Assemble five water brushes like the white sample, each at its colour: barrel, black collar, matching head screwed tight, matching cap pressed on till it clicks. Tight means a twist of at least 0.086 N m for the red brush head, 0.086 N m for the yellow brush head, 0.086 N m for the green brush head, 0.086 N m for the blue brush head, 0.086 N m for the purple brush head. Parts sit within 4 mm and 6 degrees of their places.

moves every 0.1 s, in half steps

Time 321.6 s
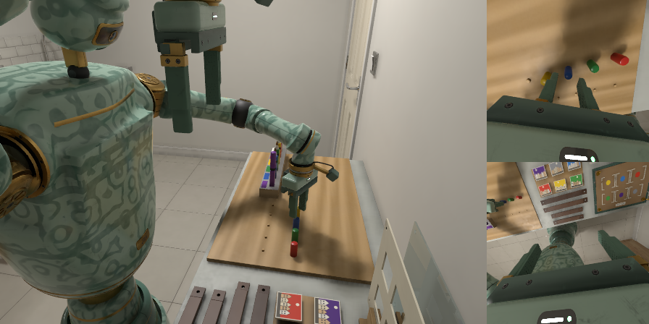C525 R486530349499600500480500402110e442500298 L537629436500600500433500425038e499574498

hold
L500500500
hold
hold
hold
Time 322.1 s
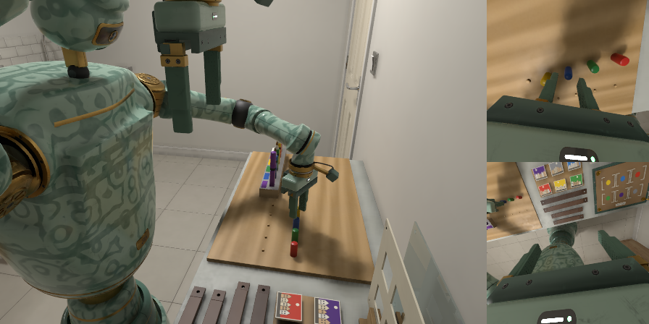C525 R486530349499600500480500402110e442500297 L537630436500600500433500425038e499574498

L496508500
L496520498
L498524498
L498524500
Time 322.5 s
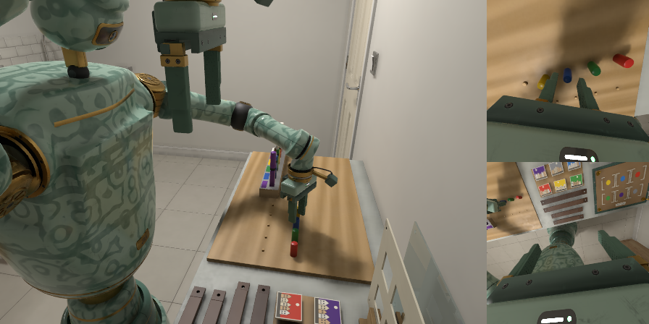C525 R486530349499600500480500402110e442500297 L537634436500600500433500426038e498576497

L498526502
L500528502
L500524500
L500516500
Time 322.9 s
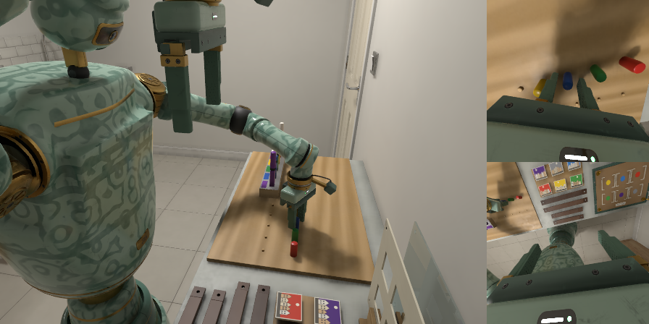C525 R486530349499600500480500402110e442500297 L537639436500600500433500425038e497579497

L498508500
hold
hold
L500498500500502500472
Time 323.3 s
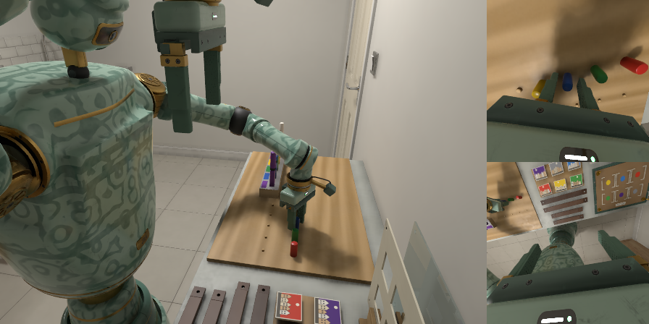C525 R486530349499600500480500402110e442500297 L537640436500600500433500426038e497579497

hold
L500500500500500500500
hold
hold
hold
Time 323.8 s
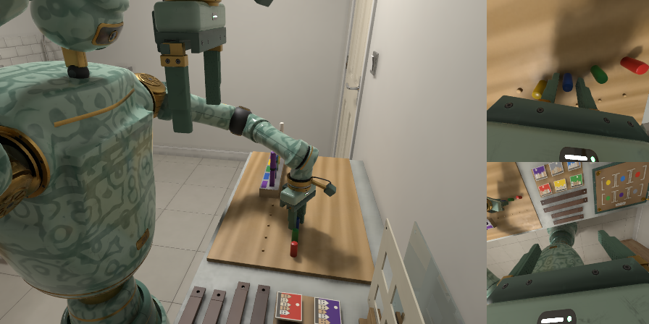C525 R486530349499600500480500402110e442500297 L537640436500600500433500426018e497580497

hold
hold
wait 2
L498466500
L498432504
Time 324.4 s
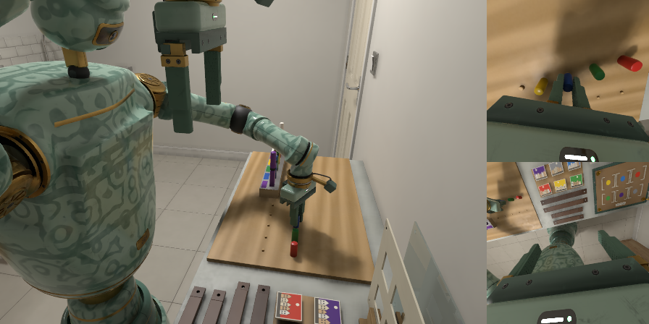C525 R486530349499600500480500402110e442500297 L537635436501600500433500426017e498578497

L495416524
L491414547
L488418567
L486424577
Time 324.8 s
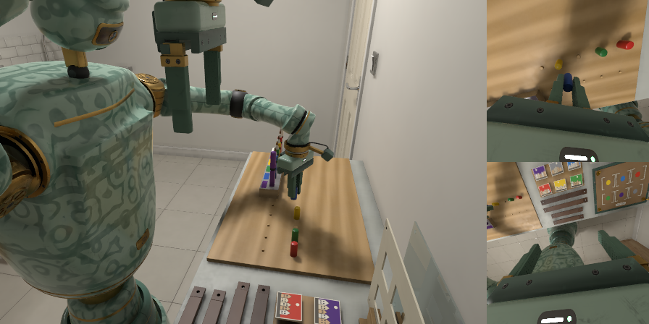C525 R486530349499600500480500402110e442500297 L535620445501600500433501426017e496568506

L485430583
L485434585500500502500
L483438589
L483440591
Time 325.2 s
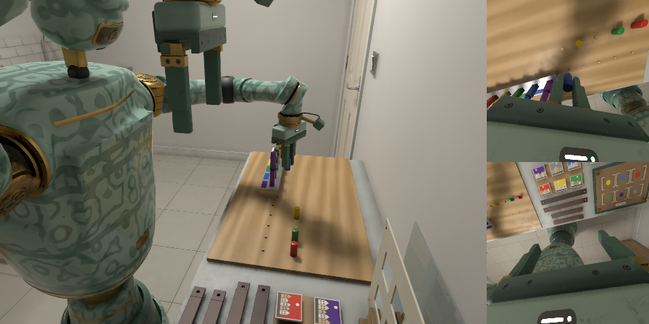C525 R486530349499600500480500402110e442500297 L532604466500600500433500426017e487559519

L483446593
L484450597
L484458601
L484472599
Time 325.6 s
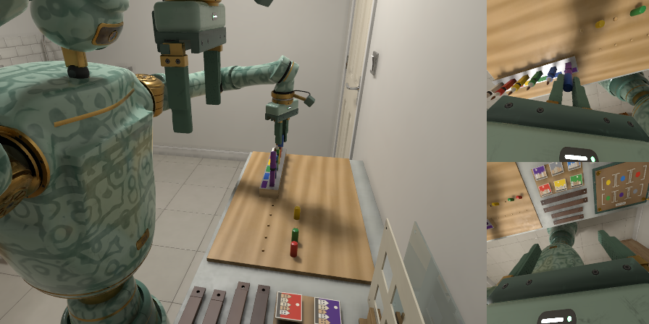C525 R486530349499600500480500402110e442500297 L529595484500600500433500426017e475554530

L483496591
L486518577
L493530549
L497534522
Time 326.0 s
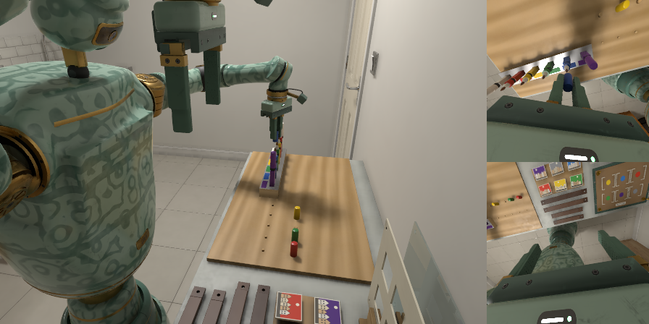C525 R486530349499600500480500402110e442500297 L527598501500600500433500426017e464553535

L498522506
hold
hold
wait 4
L502502498
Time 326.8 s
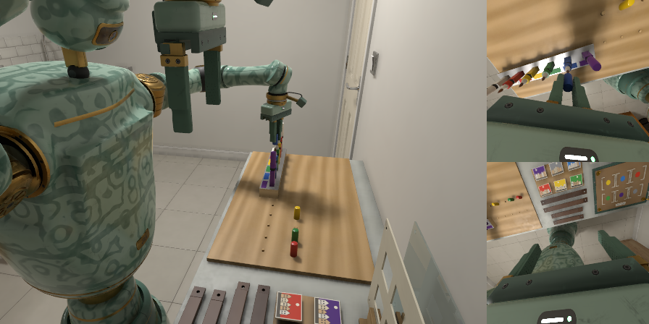C525 R486530349499600500480500402110e442500297 L527600501500600500433500426017e464553536

L502508496
L502516498
L500522500
L500528500
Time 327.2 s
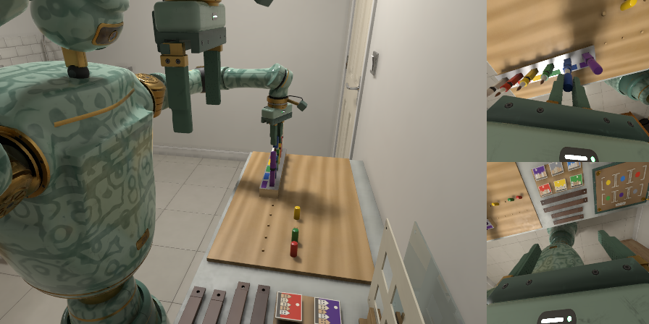C525 R486530349499600500480500402110e442500297 L527603501500600500433500426017e464554536

L498532500
L500528500
L500520500
L498514500
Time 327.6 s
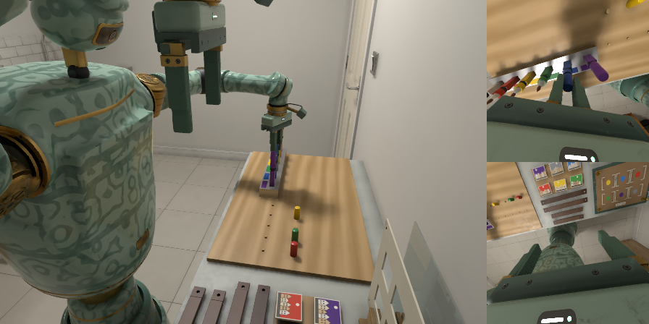C525 R486530349499600500480500402110e442500297 L527609500500600500433500426017e464555536

L498514500
L500512500
L500514500
L500518500
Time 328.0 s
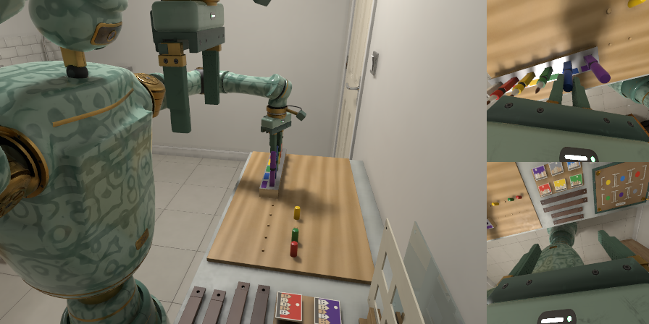C525 R485530348499600500480500402110e442500297 L527610500500600500433500426017e464555536

L500522500
L500522500
hold
hold
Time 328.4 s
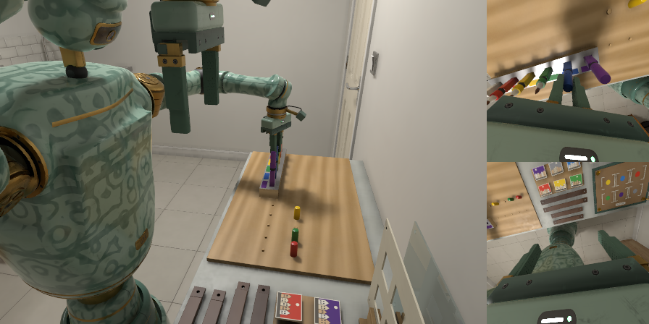C525 R485530348499600500480500402110e442500297 L527611500501600500433501426017e464555536

L498510500
L498500500
L500494500
L498488500
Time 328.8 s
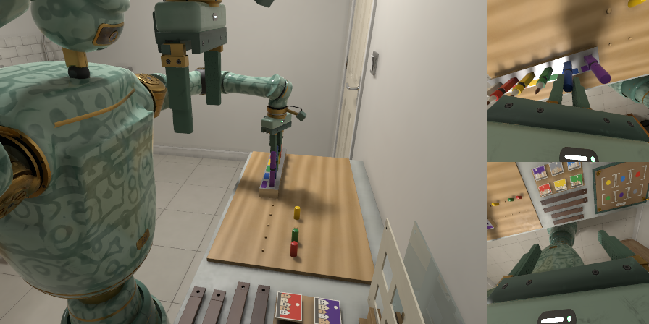C525 R486530349499600500480500402110e442500297 L527611501500600500433500426017e464555536

L498488500
hold
hold
hold
hold
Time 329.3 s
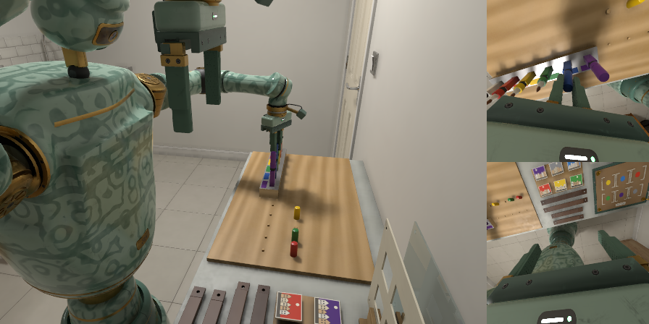C525 R486530349499600500480500402110e442500298 L527609501500600500433500426017e464555536

L498504500
L498510500
L500508500
L500502500500500500521
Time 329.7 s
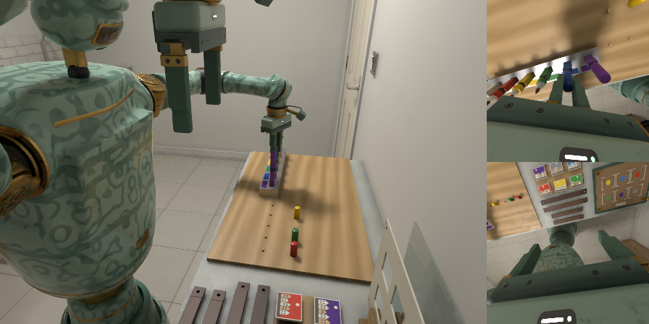C525 R486530349499600500480500402110e442500297 L527611501500600500433500426017e464555536

hold
hold
hold
L498494500
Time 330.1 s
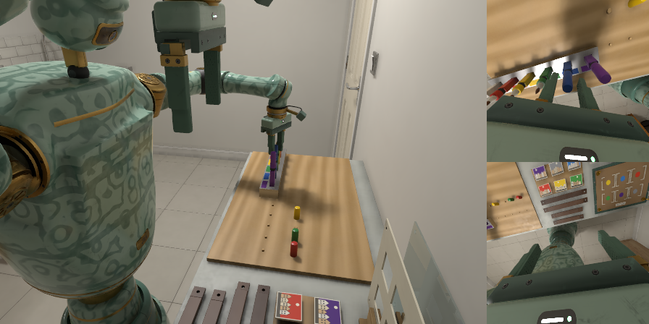C525 R486530349499600500480500402110e442500297 L527611501500600500433500426038e464555536

L498462500
L500428496500498500500
L505420476500494500500
L511438453500488500500
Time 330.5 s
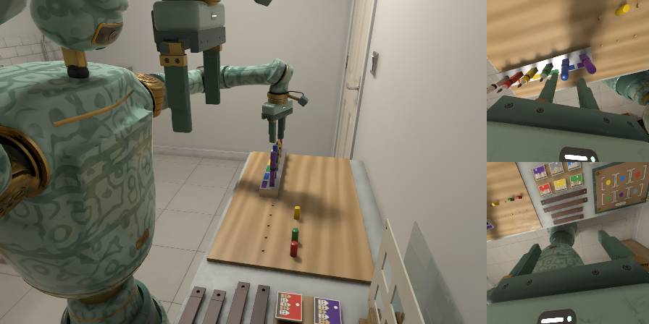C525 R486530349499600500480500402110e442500297 L528599499500600500435500424038e465553535

L520478429500478500500
L523518411500472502500e558508467
L524540404500472502500
L525548406500474500500
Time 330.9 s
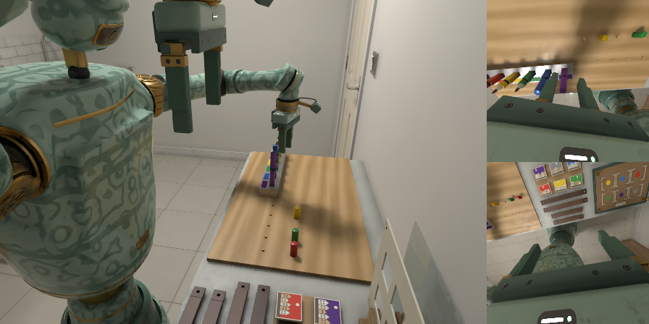C525 R486530349499600500480500402110e442500298 L533601478500600500452500412038e478555527

L521554411500474500500
L521558415498474498500
L521566417498474498500
L520570423500476500500
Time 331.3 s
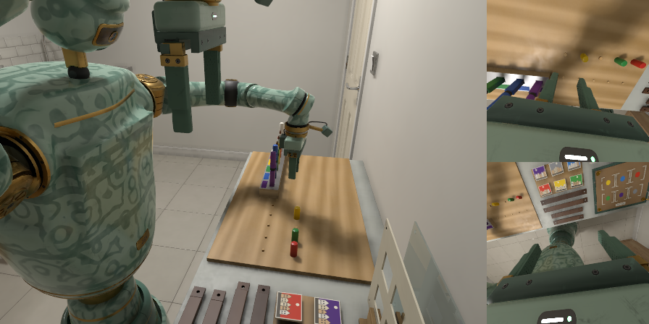C525 R486530349499600500480500402110e442500298 L538614460500600500470500405038e490561516

L518572433500480500500
L513568445498484498500
L506556468498490498500
L503542486500496498500
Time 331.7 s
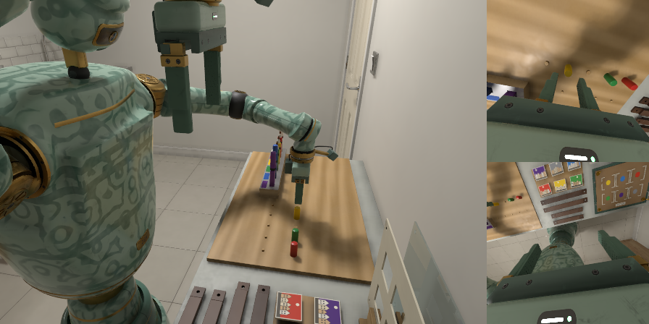C525 R486530349499600500480500402110e442500298 L540627450499600500479500402038e495569507

L502524496500498498500
hold
hold
hold
hold
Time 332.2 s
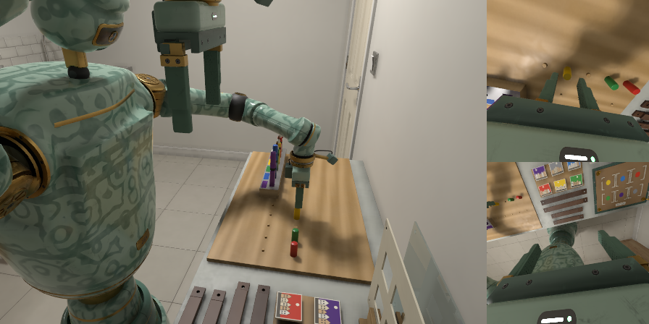C525 R486530349499600500480500402110e442500298 L540630449500600500480500402038e495571506

L498510500
L496520500
L496524502
L498522502
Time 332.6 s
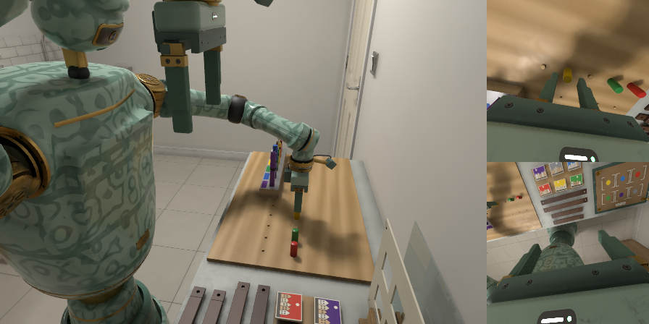C525 R486530349499600500480500402110e442500298 L540634450500600500480500402038e495572506

L500524500
L498526500
L498522500
L500516500
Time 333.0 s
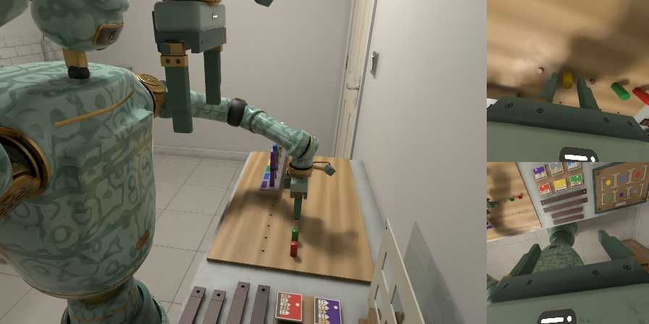C525 R486530349499600500480500402110e442500298 L540639450500600500480500402038e494575505

L500508500
hold
hold
L498498500500500500471
